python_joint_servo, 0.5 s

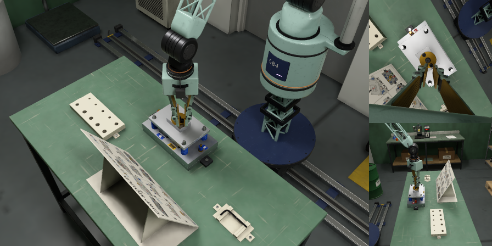R joints -2 39 107 0 35 135, 770 29 153, -1 0 -100, -74 68 1, 18. Torso joints 167. Base. Camera 1391 741 1198, -44 -50 -75, -74 67 -1
arm.servo_j([-0.038, 0.673, 1.870, 0.003, 0.604, 2.351])
arm.gripper.move(0.018)
torso.move(0.167)
base.move(0.000, 0.000, 0.000)

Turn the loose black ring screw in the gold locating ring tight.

arm.servo_j([-0.044, 0.661, 1.901, -0.001, 0.577, 1.530])
